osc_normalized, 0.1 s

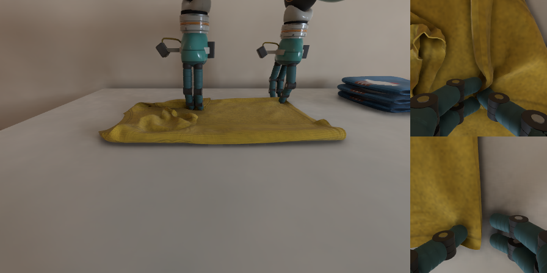R 672 -220 818, -1 0 -100, 100 -1 -1, 22, tips 0 -20 145, 12 19 147, -12 19 147. L 588 22 823, 0 1 -100, 99 -13 0, 0, tips 0 7 147, 12 -5 148, -12 -5 148. Base. Head 0 29. Camera 187 0 945, 88 0 -48, 0 -100 0

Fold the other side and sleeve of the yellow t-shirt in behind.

[0.000, 0.000, 0.000, 0.000, 0.000, 0.000, 0.79, 0.000, 0.018, 0.002, 0.000, -0.007, 0.001, 0.000, -0.007, 0.001, 0.000, 0.000, 0.000, 0.000, 0.000, 0.000, 1.00, 0.000, 0.000, 0.000, 0.000, 0.000, 0.000, 0.000, 0.000, 0.000, 0.000, 0.000, 0.000, 0.000, 0.000]
